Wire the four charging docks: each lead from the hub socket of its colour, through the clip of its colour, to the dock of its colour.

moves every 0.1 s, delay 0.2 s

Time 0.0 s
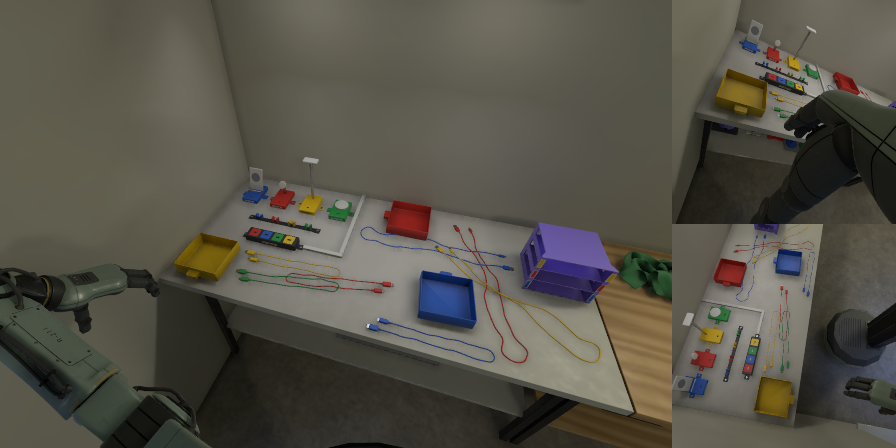C542 R377656352490599508560499580115t519487648i527625649m505626650r484626645e437635281 E515543

hold
Rm500498500
Ri497500500m500477498r500488501
Ri495500500m501448482r500451492
Ri493500499m502436455r502430465
Rm502453450r503440438
Rm502480464r504472445
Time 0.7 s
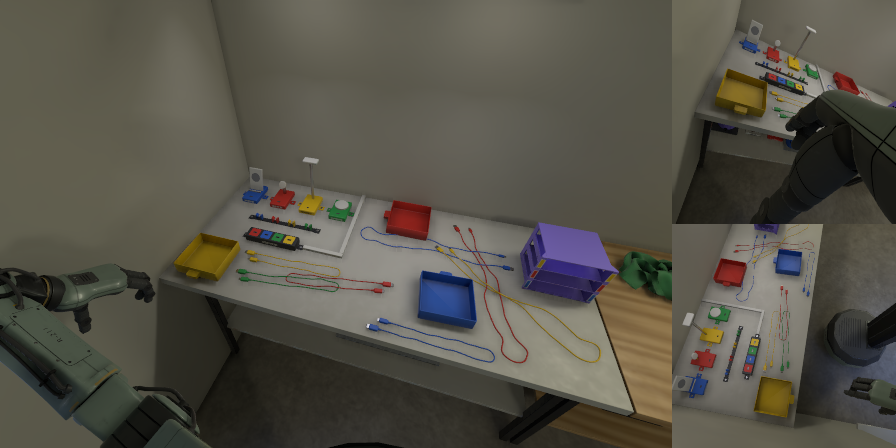C542 R377656352490599508560499580092t519487648i522623649m506573630r483576636e437635281 E515543

hold
Rm500498492r500500491
Ri500501500m500500494
R505500505499499499500t500503501i500497500m500500496
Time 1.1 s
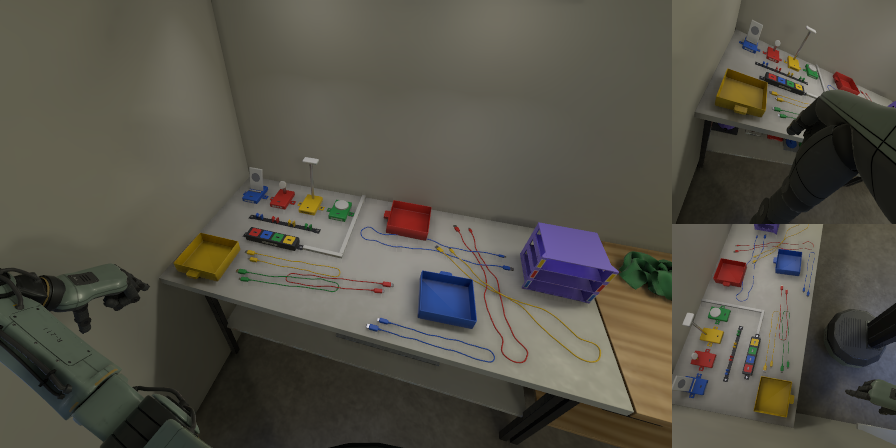C542 R377656352490599508560499580081t520487647i520621650m508553594r487548581e437635281 E515543

R514499513498497497500t500507501i500494500r500500499
R524499523497495496500t500510501i500491500
R532499531496494494500t500511500i500490500
R536499533495493493500t500510500i500490500
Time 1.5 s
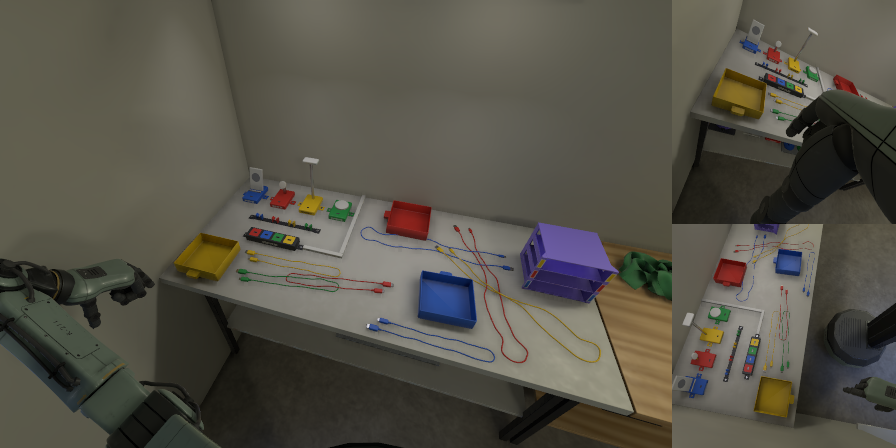C542 R383656357494600505556499583070t520494649i520614650m508553590r487548580e439635285 E515543

R537498533495493492500t500510500i500489500
R539498531495492492500t500511500i500489500
R541498529496492492500t500511500i500489500
R542499525496493491500t500511500i500489500
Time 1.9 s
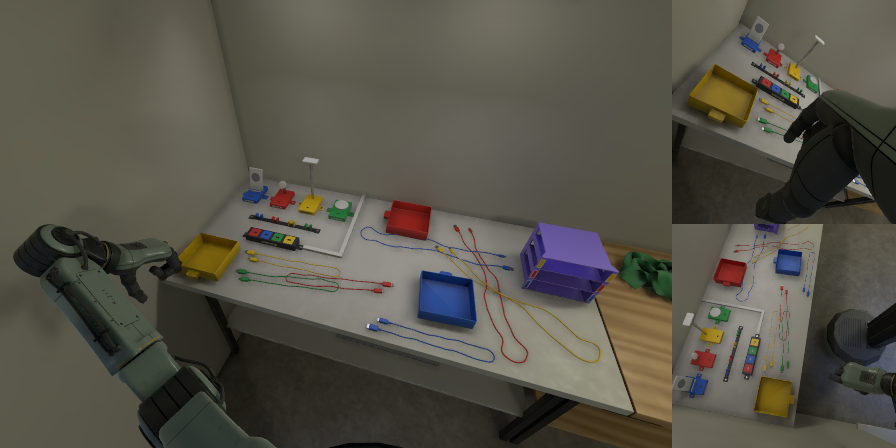C542 R400656372505600497546500589051t520507649i520600650m508553590r487548580e446635294 E515543

R543499522497492491500t500510500i500489500
R545499518497492491500t500510500i500489500
R547499514497492491500t500510500i500489500
R548500509497493491500t500510500i500495500
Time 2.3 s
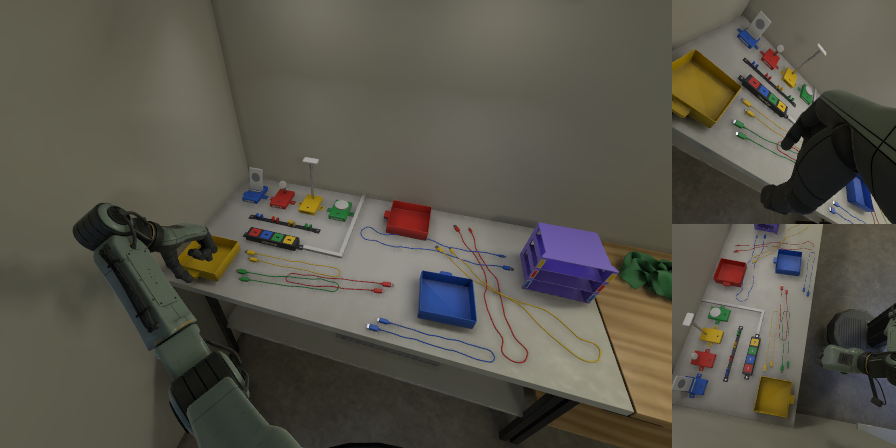C542 R420655382520598493534500594031t520520649i520587650m508553590r487548580e454638299 E515543

R548500505497493491500t500510500i500495500
R548500500498493491500t500499500
R548499496498493491500t501509498i502485497m500500498r500500498
R548499492498495493500t500501500i500498500m500499500r499500500
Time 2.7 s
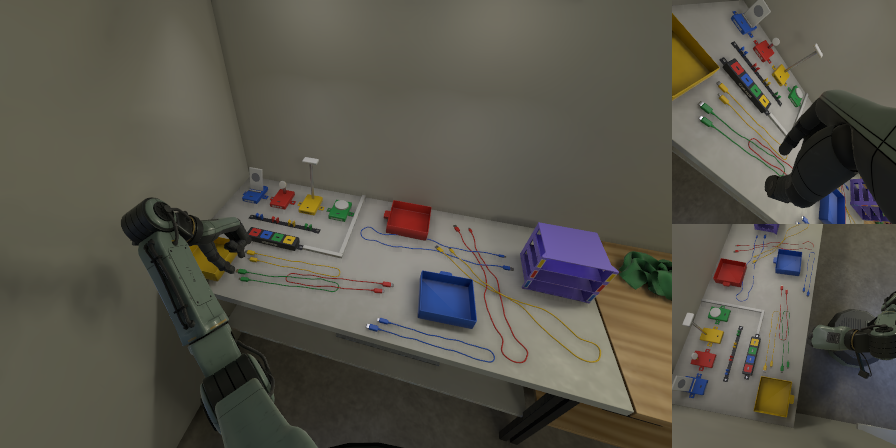C542 R442655384533594492523500597017t520530649i520580650m508553590r487548580e464644299 E515543

R548499489499497495500t500504500m500500501r500500501
R549499486500498497500i500502500m500500501r500500501
R548499484t501513497i502488496m500500497r500500498
R547500482499500499500t500502500i500502500m500500499r500501500
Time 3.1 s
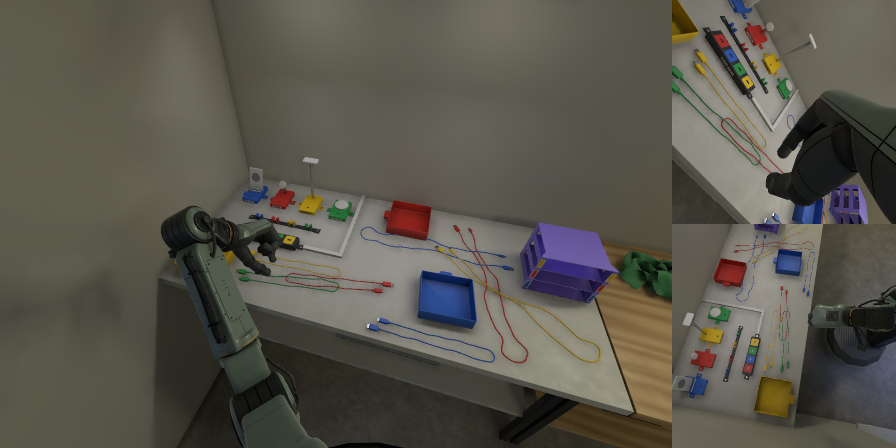C542 R464654380541591493517500599012t520533649i521576650m508552590r487548580e475653295 E515543

R546500481m500500501r500500501
R545499480m500500502
R545499478
R545499477
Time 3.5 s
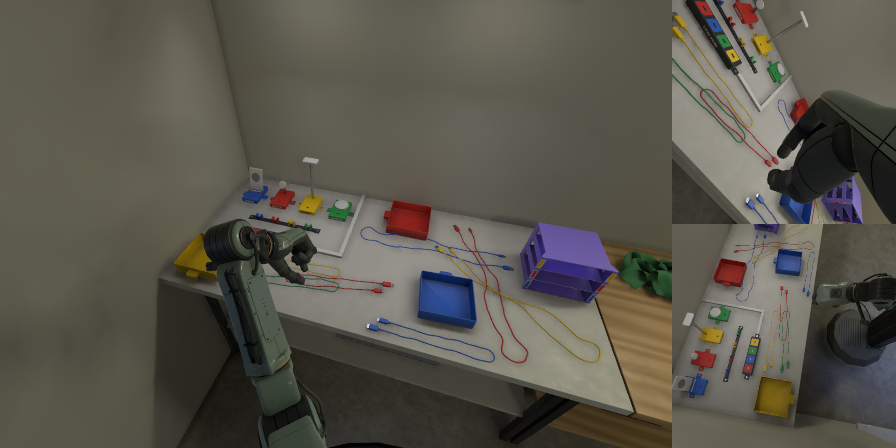C542 R485654372541591493517500599010t520536648i521577650m508552590r487548580e486659288 E515543

R544499476
R544499476
R544499476
R543499475
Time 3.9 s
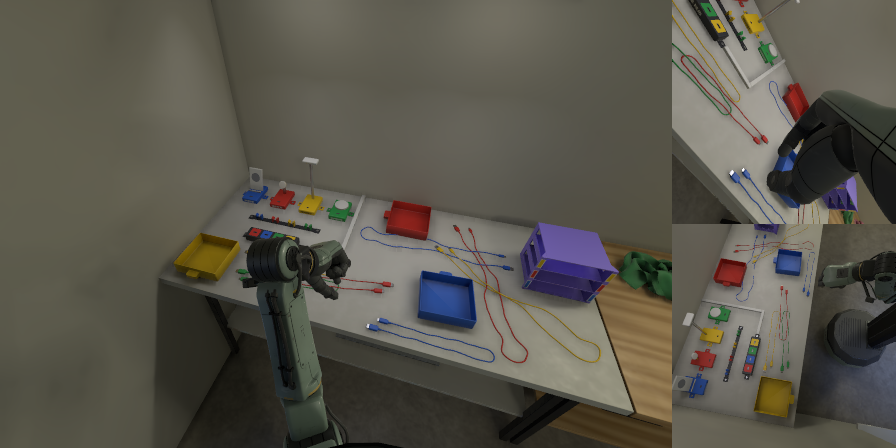C542 R505654361541591493517500599011t520535649i521577650m508552590r487548580e496665280 E515543

R543500475
R538500478
R529499483
R517499490
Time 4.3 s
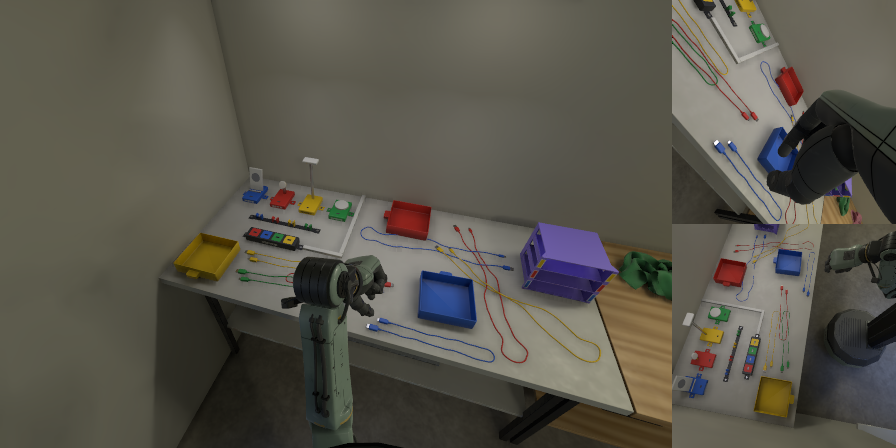C542 R524654350541591493517500599011t520535649i521577650m508552590r487548580e503668272 E515543

R506500496
hold
hold
hold
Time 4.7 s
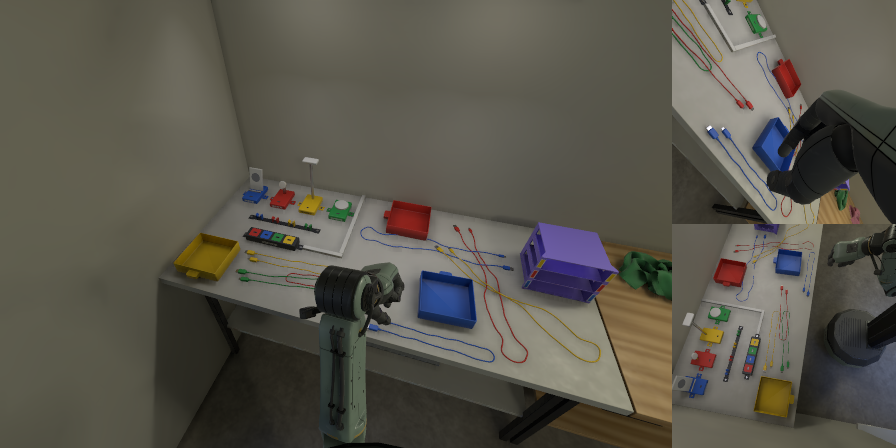C542 R529653348541591493517500599011t520535649i521577650m508552590r487548580e505668270 E515543

B500500503
B500500508
B500500514
B500500520
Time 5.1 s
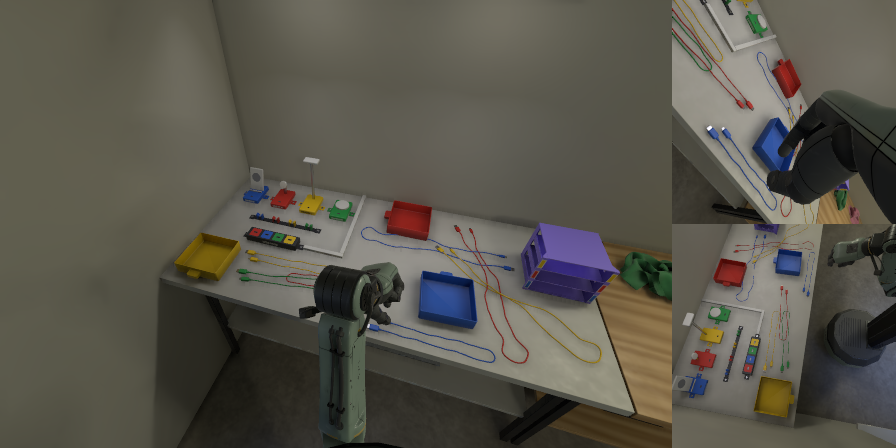C542 R529653348541591493517500599011t520535649i521577650m508552590r487548580e505668271 E515543

B500500525
B500500530
R499500500 B500500534
B500500539
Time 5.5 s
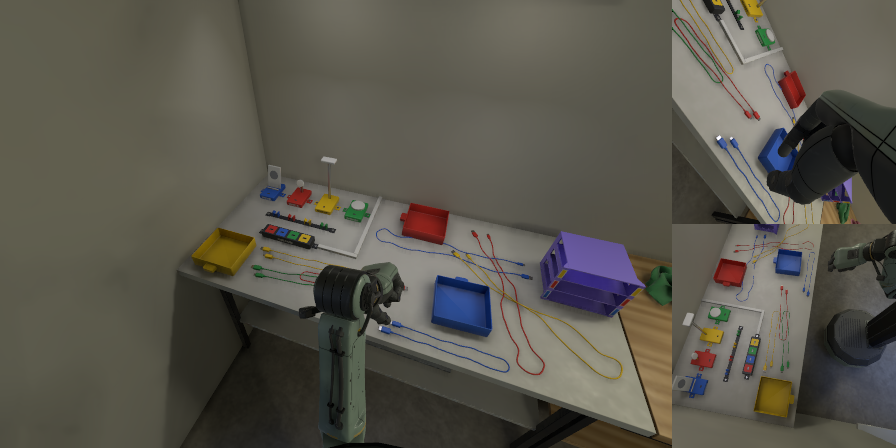C542 R529653348541591493517500599011t520535649i521577650m508552590r487548580e505668271 E515543

B500500543
B500500548
B500500551
B500500555
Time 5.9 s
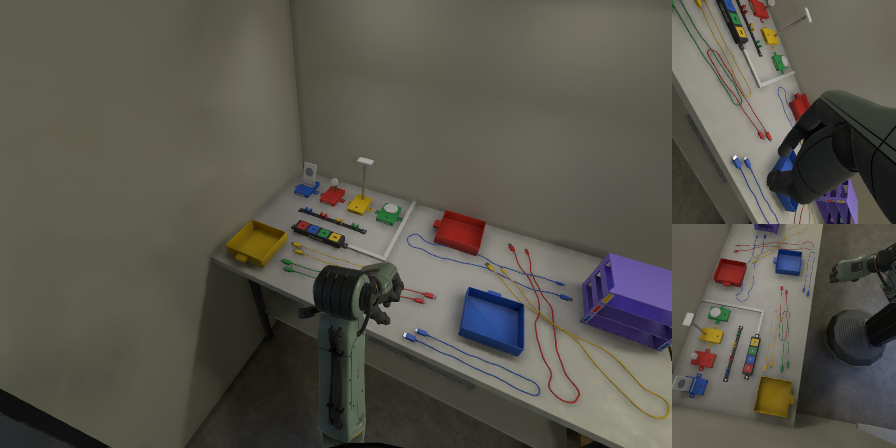C542 R528653348541591493517500599011t520535649i521577650m508552590r487548580e505668271 E515543

B500500557
B500500560
B500500563
B500500565
